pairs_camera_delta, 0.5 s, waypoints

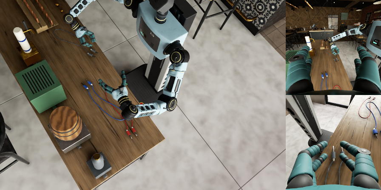R -365 -370 1844, 60 63 49, -50 77 -39, 29, tips 19 -22 131, 19 24 131, -19 24 131, -19 -24 131. L -167 -90 1416, -45 -81 37, 89 -36 29, 112, tips 19 66 131, 19 -66 131, -19 -66 131, -19 66 131. Base. Camera 1683, 12 -39 -91

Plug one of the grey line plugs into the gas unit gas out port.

R: position x=-3 y=+12 z=+30 rotation rx=+0.0 ry=-0.7 rz=-0.5 grip=-4 thumb thumb_x=+0 thumb_y=+1 thumb_z=+0 index index_x=+0 index_y=-3 index_z=+0 middle middle_x=+0 middle_y=-3 middle_z=+0 ring ring_x=+0 ring_y=+3 ring_z=+0 | L: position x=+0 y=+0 z=+0 rotation rx=+0.0 ry=-0.1 rz=+0.1 | base forward=+0 left=+0 turn_left=+0.0
